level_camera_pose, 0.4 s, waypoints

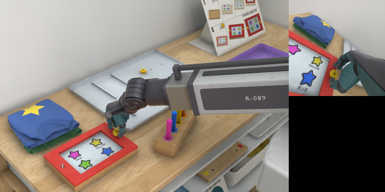R -68 782 949, 2 100 0, -52 1 85, 36, tips 15 22 122, 24 73 122, 6 73 123, -9 31 77, -18 32 69. Base. Camera 842, 2 56 83, 100 -3 0
R483695487502600500448501585036t500500500i500500500m500500500r500500500l500500500 B500500500

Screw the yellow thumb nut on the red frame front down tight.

R483695487501600500405501531037i499501500m500500499r500500501l501500500
